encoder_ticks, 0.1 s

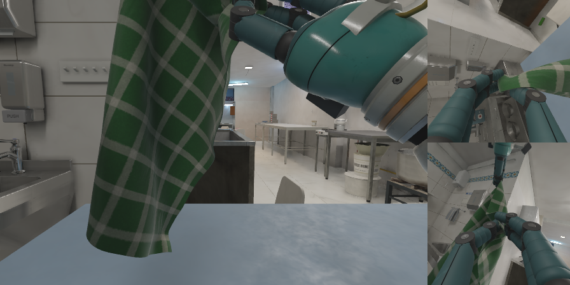R joints 30 35 -33 133 120 20 -20, 419 -31 1220, 58 56 59, 41 -83 38, 0, tips 0 0 144, 12 2 147, -12 4 148. L joints 146 44 -93 90 78 -100 107, 508 98 1399, 79 43 -45, -27 -42 -87, 0, tips 0 7 146, 12 0 147, -12 -4 146. Torso joints 489. Base. Head 0 7. Camera 201 0 1109, 99 0 -12, 0 -100 0
2387,2445,1667,3560,3411,2277,1819,0,0,0,144,12,2,147,-12,4,148,3710,2552,985,3068,2934,910,3261,0,0,7,146,12,0,147,-12,-4,146,489,0,0,2048,2048,2126

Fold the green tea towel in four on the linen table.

2395,2494,1689,3572,3498,2258,1878,0,0,22,130,12,-17,136,-12,-18,135,3706,2571,992,3088,2941,919,3242,0,0,-20,130,12,20,135,-12,17,136,489,0,0,2048,2046,2126
